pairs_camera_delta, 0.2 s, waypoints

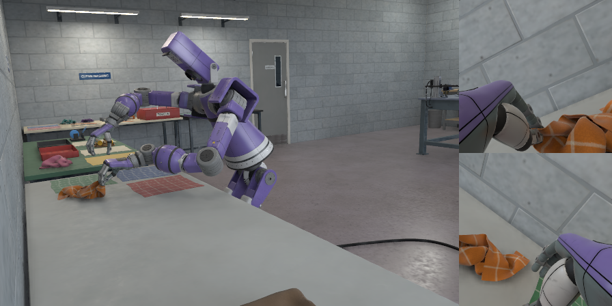R -599 -2 1744, 1 100 8, -81 6 -58, 51, tips 15 14 125, 21 80 125, 4 80 125, -13 80 121. L -528 118 1553, -54 84 -3, 66 44 60, 0, tips 13 -43 124, 21 -50 125, 3 -47 125, -13 -47 122. Base. Camera 1257, -5 -98 -18

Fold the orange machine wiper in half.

R: position x=+0 y=+0 z=+0 grip=+1 thumb thumb_x=+0 thumb_y=+1 thumb_z=+0 index index_x=+0 index_y=+0 index_z=+0 middle middle_x=+0 middle_y=-1 middle_z=+0 ring ring_x=+0 ring_y=+0 ring_z=+0 | L: position x=+9 y=-11 z=-14 rotation rx=-1.6 ry=+7.3 rz=-0.4 thumb thumb_x=+7 thumb_y=-33 thumb_z=-19 index index_x=-2 index_y=+21 index_z=-11 middle middle_x=+2 middle_y=+11 middle_z=-6 | base forward=+0 left=+0 turn_left=+0.0
